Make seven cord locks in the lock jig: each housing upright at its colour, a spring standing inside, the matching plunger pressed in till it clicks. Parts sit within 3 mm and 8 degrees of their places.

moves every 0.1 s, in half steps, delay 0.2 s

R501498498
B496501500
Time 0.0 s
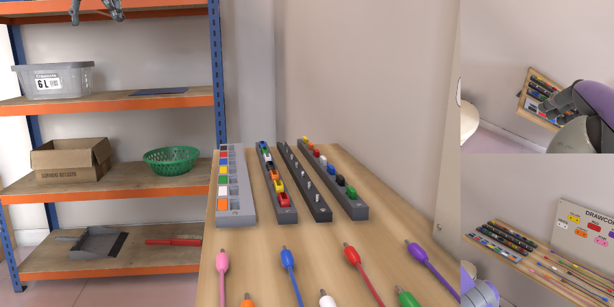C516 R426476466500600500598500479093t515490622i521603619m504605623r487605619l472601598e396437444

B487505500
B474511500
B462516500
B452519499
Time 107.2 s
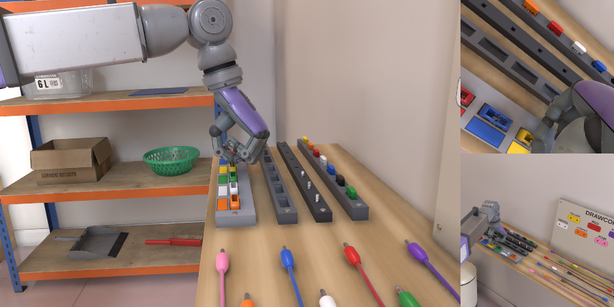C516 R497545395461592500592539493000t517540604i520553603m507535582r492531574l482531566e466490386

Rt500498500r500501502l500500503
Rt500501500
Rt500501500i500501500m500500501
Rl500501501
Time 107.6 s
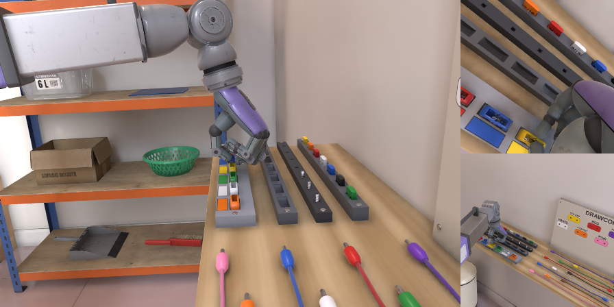C516 R497545395461592500592539493000t517537604i519557604m506536586r492531577l482532569e466490386

R501494498
R505486496
R525484486500508500500
R555488472500524500500
R583494462500536500500
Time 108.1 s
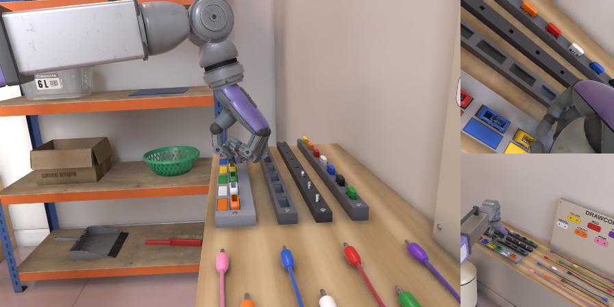C516 R497544395461592500592539493000t517537604i519558604m506536587r492532578l482533570e467489385

R597498456500540500500
R592500458500540500500
R578504462500540500500
R554508474501532498500
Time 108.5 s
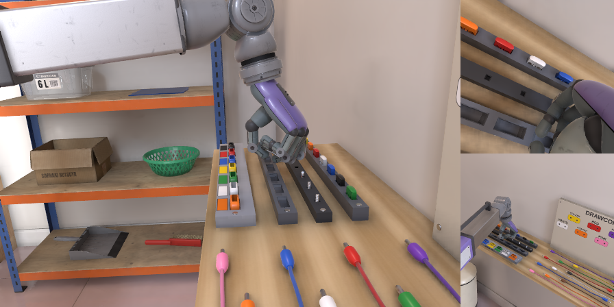C516 R514543388462592509587539472000t517537604i519558604m506536587r492532578l482533570e481488382

R529514483499518497500
R508514493
R499510497
R498506499
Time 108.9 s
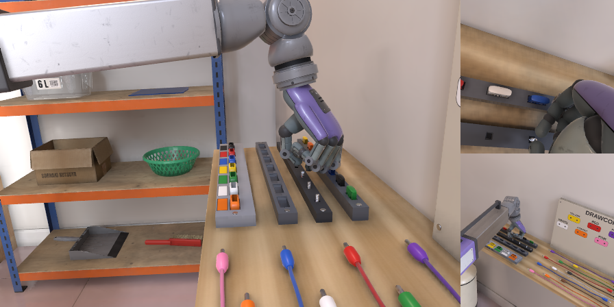C516 R524545384464592516581539456000t517537604i519558604m506536587r492532578l482533570e493489379

hold
hold
hold
R498494499
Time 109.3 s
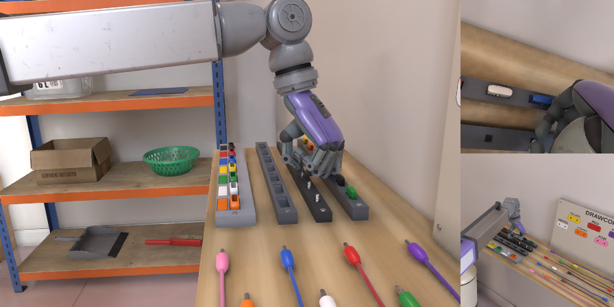C516 R524547384465592516581539456000t517537604i519558604m506536587r492532578l482533570e493491379

R498492499
R498496499
R496500498
hold
hold
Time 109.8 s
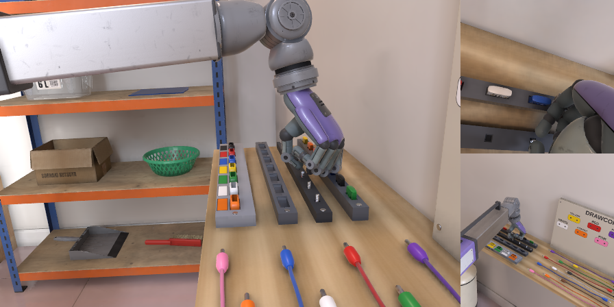C516 R524546384465592516581539456000t517537604i519558604m506536587r492532578l482533570e493490379

R498498499
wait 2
Rt500503500i500497499
Rt500505500i500496499
hold
Ri500497499
R498498499t500498500i500499500
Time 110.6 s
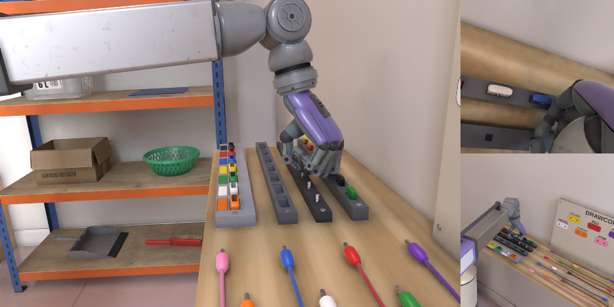C516 R524547384465592516581539456000t517541604i519555603m506536587r492532578l482533570e493491379

Rt500498499m500499498r500499498l501499499
Rt500499499i500499499m500499497r500499496l501499497
Rm500499496
Rt500501500r500499496l501500498
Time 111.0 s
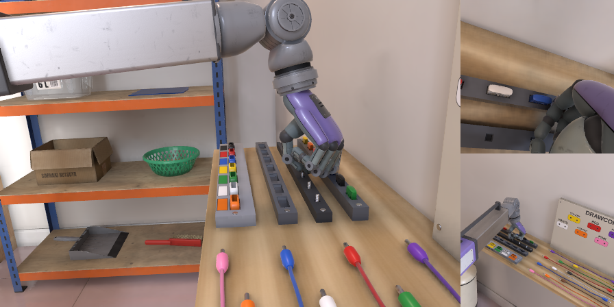C516 R524547384465592516581539456000t517540603i520554603m506535586r492531577l482532570e493491379

Ri500499500m500499498l501500499
Rl501500499
Rt500501500i500499500m500500499
Rt500502499i500498499m500499497r500500497l501500498
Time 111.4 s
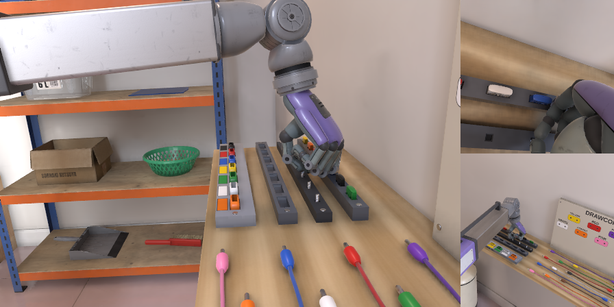C516 R524547384465592516581539456000t517540603i520553602m506535582r492530574l482531567e493491379

Rm500499496r500499496l501500498
Rm500499496l501500497
Rt501503499r500500496
Rm500500498
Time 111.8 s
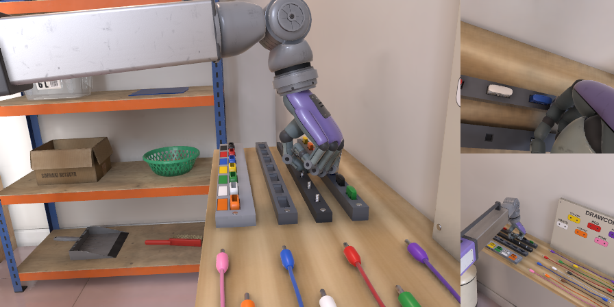C516 R524547384465592516581539456000t517540604i520553602m506534579r492530571l482531564e493491379

Rl501500499
R498494499
R498490499
hold
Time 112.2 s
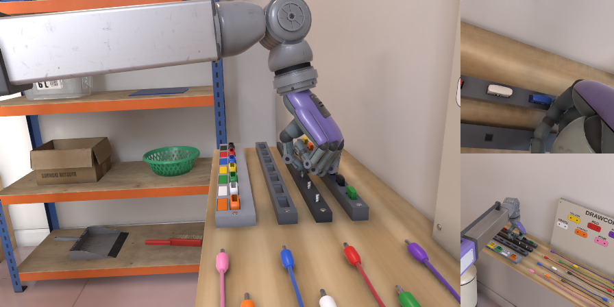C516 R524546384465592516581539456000t518540604i520553602m507534577r492530569l483531562e493491379

hold
hold
R498492499
R498488499
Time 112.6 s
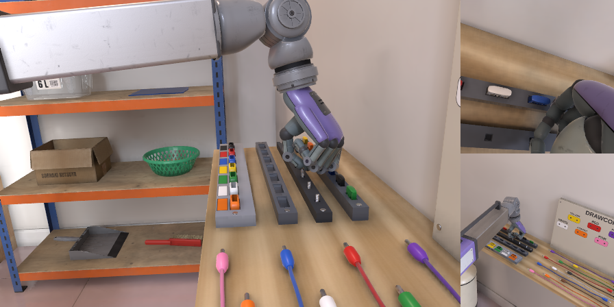C516 R524546384465592516581539456000t518540604i520553602m507534577r492530569l483531562e493490379

R494484499
R483480498500498500500
R454478497500484500500
R426478495502470501500
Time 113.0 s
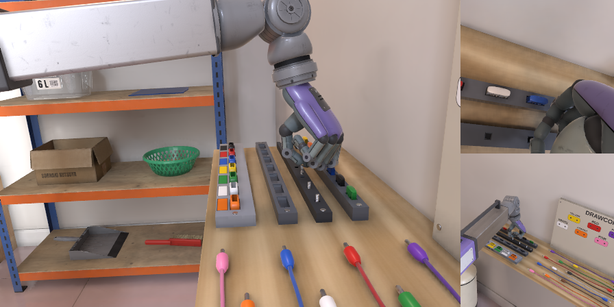C516 R523544384465592516581539456000t518540604i520553602m507534577r492530569l483531562e492489379

R403484495502462501500
R397492494500460500500
R406500494500458500500
R426502495500460500500
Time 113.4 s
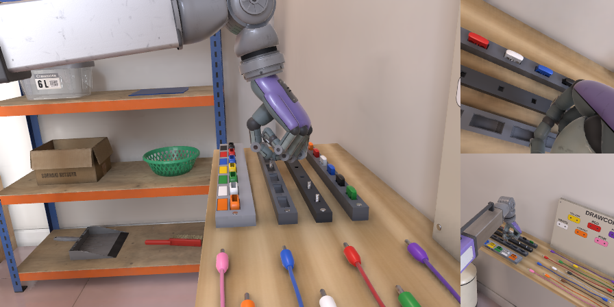C516 R512541383462592510587539470000t518540604i520553602m507534577r492530569l483531562e480486377

R458500498502474501500
R485498499
hold
hold
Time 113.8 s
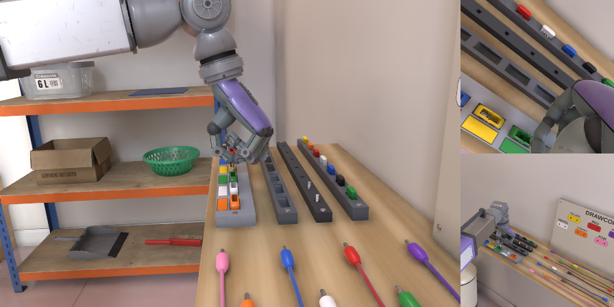C516 R496541382461592500592538493000t518540604i520553602m507534577r492530569l483531562e466487374

hold
R498504499
R498508499
R498508499
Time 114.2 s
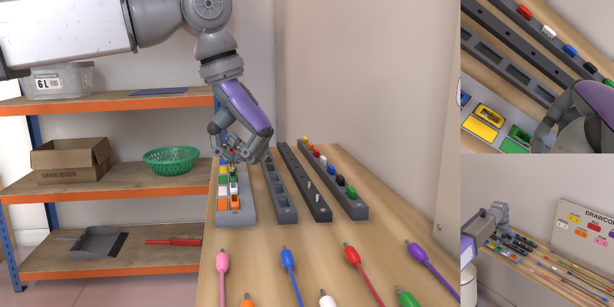C516 R497541382461592501592539493000t518540604i520553602m507534577r492530569l483531562e466486374

R497506496
R498502495t499503498
R497500492
hold
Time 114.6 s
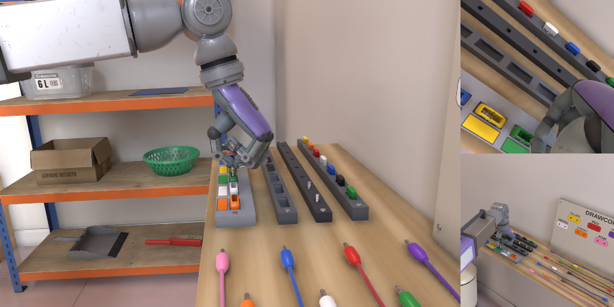C516 R497543382461592501592539493000t518540604i520553602m507534577r492530569l483531562e466488374

R498498495
hold
hold
hold
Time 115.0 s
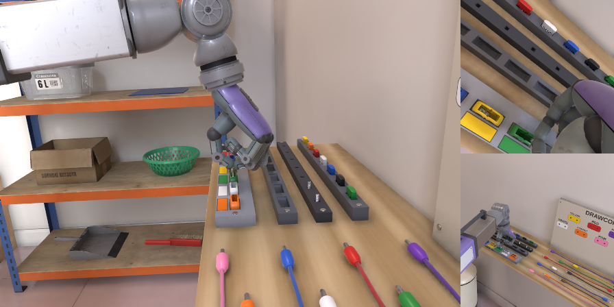C516 R497543381461592501592539493000t517541604i520553602m507534577r492530569l483531562e466488373

hold
R497500505
R498500512
R498502512
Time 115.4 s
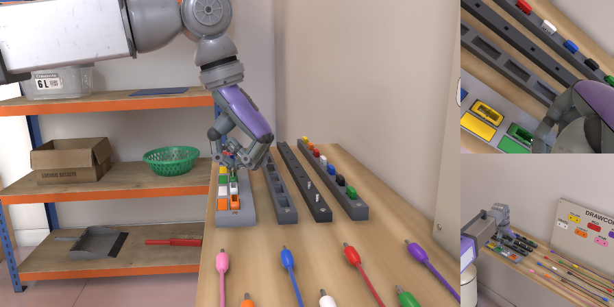C516 R497543381461592501592539493000t517541604i520553602m507534577r492530569l483531562e466488373

R499504506
R499506502
R500506500
R498504499
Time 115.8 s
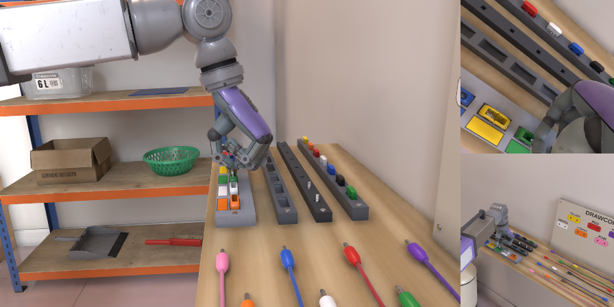C516 R496544383461592501592539493000t517541604i520553602m507534577r492530569l483531562e466489375

R498502499
hold
hold
hold
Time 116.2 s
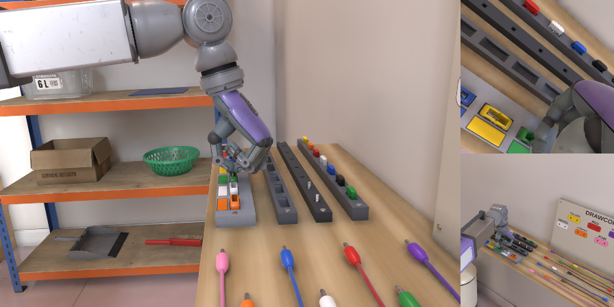C516 R497545383461592501592539493000t517541604i520553602m507534577r492530569l483531562e466490375

Rt500502499i500499500
Rt501500500i500501500r500500501l501500500
Rt500499500r500500501l501500500
Rt500496501i499504501m500501503r500500503l500500502
Ri499504501m500501505r499500504l499501504
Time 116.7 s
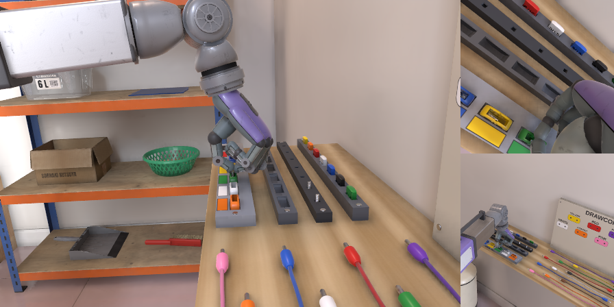C516 R497545383461592501592539493000t517541604i520553603m507534577r492530569l483531562e466490375

Rt500498500i499504501m500502507r499500505l499501505
Rm500501505r499501503
Rm500501503r500501503
Rm500501502r500501503l500501502
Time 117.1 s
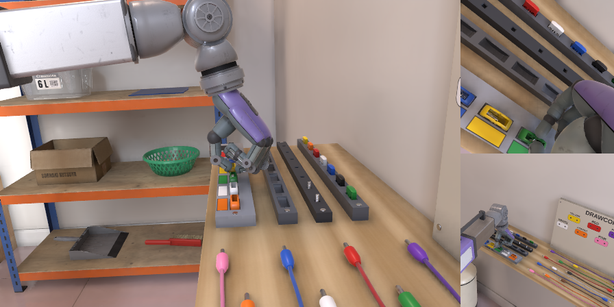C516 R497545383461592501592539493000t517537604i519557603m507535582r492530574l482532566e466490375

Rm500501502l500501502
Rl500500504
Rm500500502
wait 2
R498494499
R499490497
R502486496
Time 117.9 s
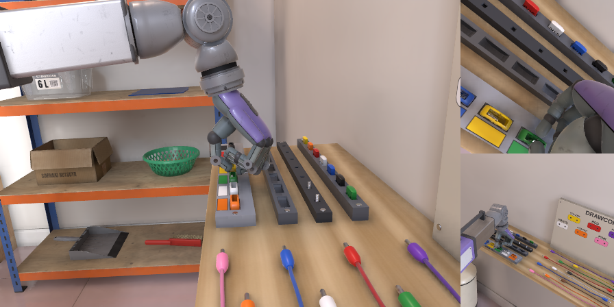C516 R497545383461592501592539493000t517537604i519558603m507536587r492531578l481532571e466490375

R511488492500502500500
R540492480500516500500
R571496467500530500500
R594498459500538500500
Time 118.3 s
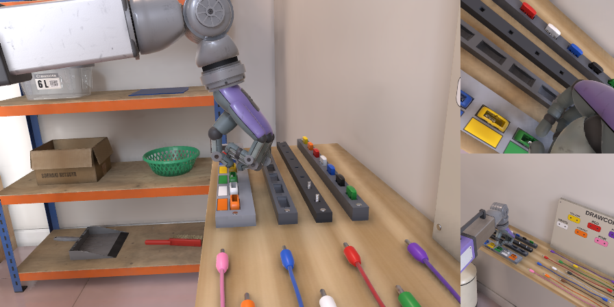C516 R497543383461592501592539493000t517537604i519558603m507536587r492531578l481532571e467488375

R597498456498540499500
R585502458498542499500
R567506467498538499500
R541512478500526500500
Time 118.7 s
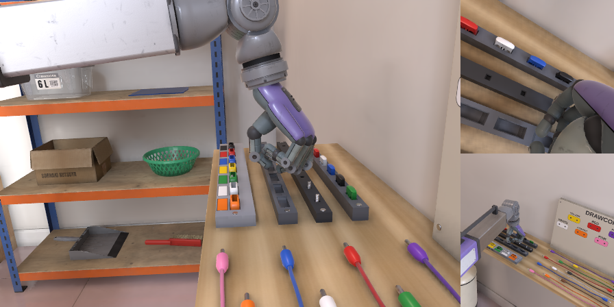C516 R514543376462592509587539472000t517537604i519558603m507536587r492531578l481532571e483488371

R519514490
R504512497
R498508499
hold
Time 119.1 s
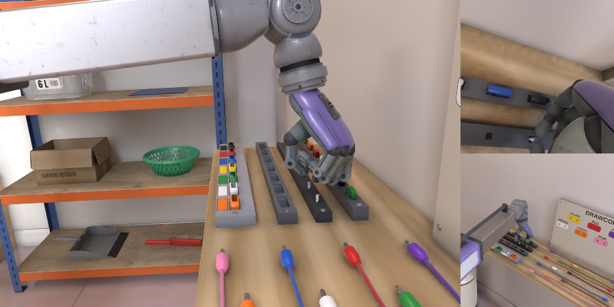C516 R524545372464592516580540456000t517537604i519558603m507536587r492531578l481532571e493490369

hold
hold
Rt500501500i500499500
Rt501505500i501496499
hold
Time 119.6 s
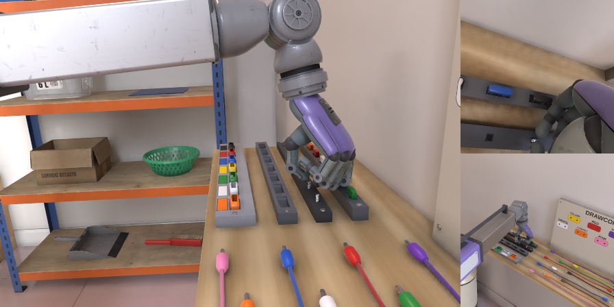C516 R524547372464592516581539456000t517537604i519558603m507536587r492531578l481532571e493491369

Ri500496499
Rt500499500i500499500
Rt500498499m500500498r500500498l501500499
Rm500499497r500499497l501500498
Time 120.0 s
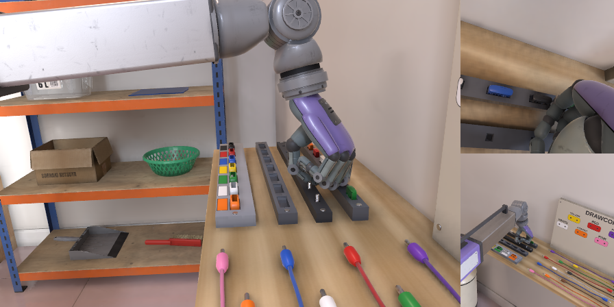C516 R524547372464592516581539456000t518541604i519555603m507536587r492531578l481532571e493491369

Rt500500499i500499499m500499496r500499496l501500497
Rm500499497l501500497
Rm500499497r500500497
Ri500499500r500500498
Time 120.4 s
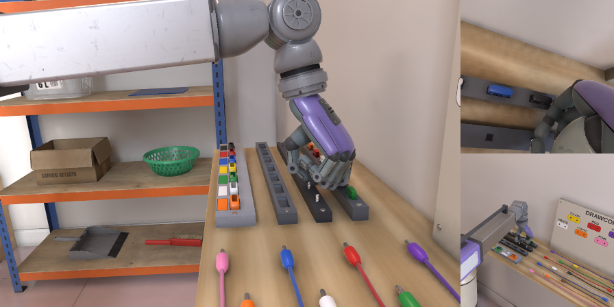C516 R524547372464592516581539456000t518540603i520554602m507535584r492530575l482532568e493491369

hold
Rt500502499i500498499m500499498r500500498l501500499
Rm500499497r500499496l501500498
hold
hold
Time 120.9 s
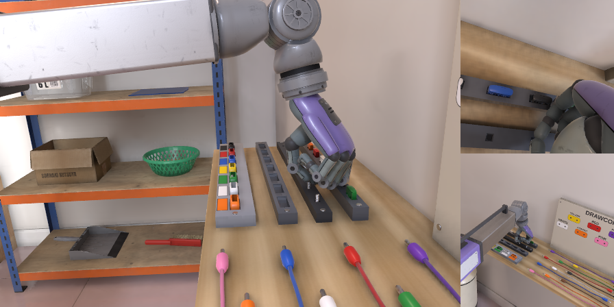C516 R524547372464592516581539456000t518540603i520554602m507535581r492530574l482532566e493491369

hold
Rl501500500
R498496499
R498492499
R498490499
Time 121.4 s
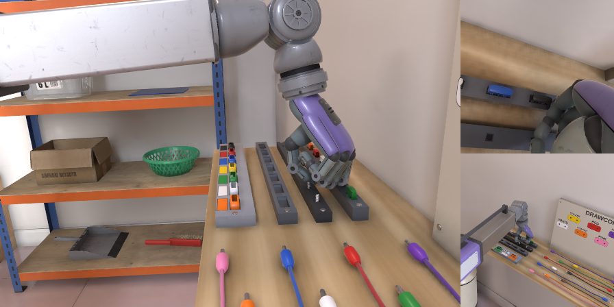C516 R524547372464592516581539456000t518540603i520553602m507534579r492529571l482531564e493491369

hold
hold
hold
R496492498
R496488498
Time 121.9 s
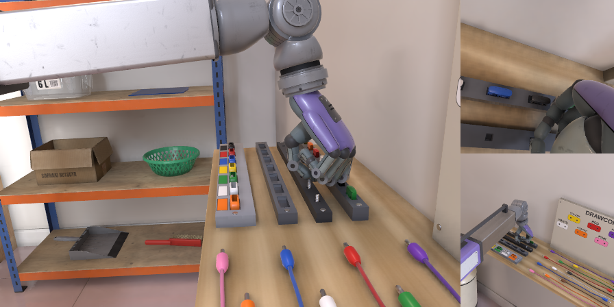C516 R524546372464592516581539456000t518540603i520553602m507534579r492529571l482531564e493490369

R494484499
R485480499501498498500
R454476497501484498500
R424478494500470500500
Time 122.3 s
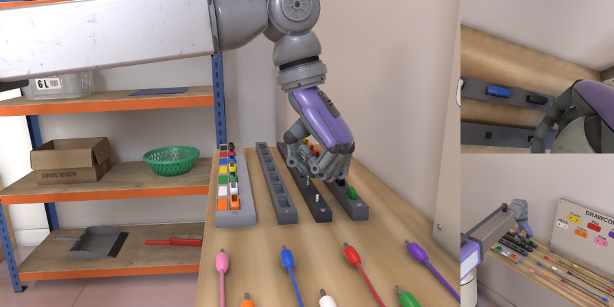C516 R523544372464592516581539456000t518540603i520553602m507534579r492529571l482531564e493489369

R403486492500460500500
R399494495500460500500
R408498495500460500500
R428500496500462500500
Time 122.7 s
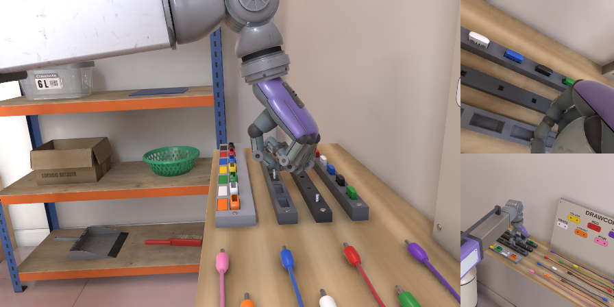C516 R509541371462592509588539473000t518540603i520553602m507534579r492529571l482531564e480486367

R459500497499474502500
R483500498
hold
hold
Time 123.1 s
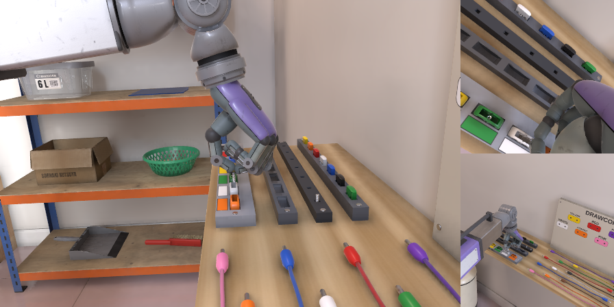C516 R497541370461592500592539493000t518540603i520553602m507534579r492529571l482531564e465486364

hold
R498502499
R500508500
R498508499
R498506495
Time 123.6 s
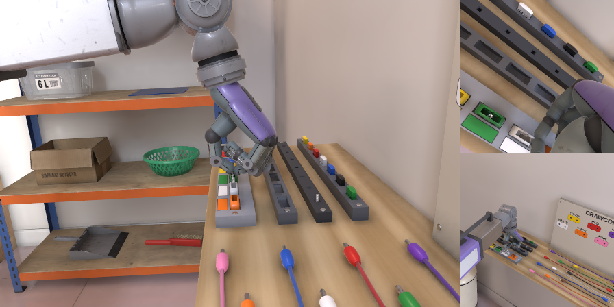C516 R497542370461592500592539492000t518540603i520553602m507534579r492529571l482531564e466487364

hold
R498500495
hold
R498498495
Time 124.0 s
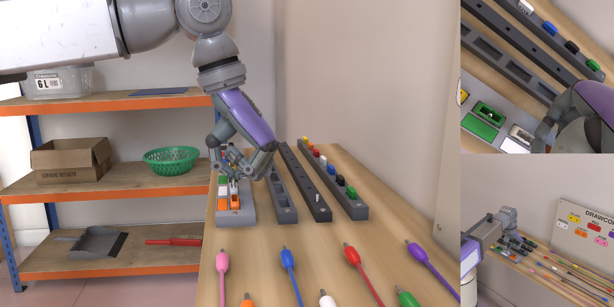C516 R497543369461592500592539492000t518540603i520553602m507534579r492529571l482531564e466488364

hold
hold
hold
R498498499
hold
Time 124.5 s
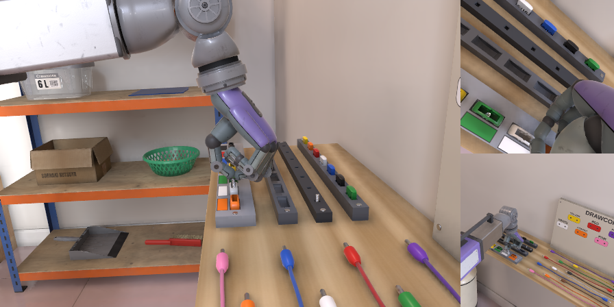C516 R497543369461592500592539492000t518540603i520553602m507534579r492529571l482531564e466488364

hold
hold
R497498496
hold
hold
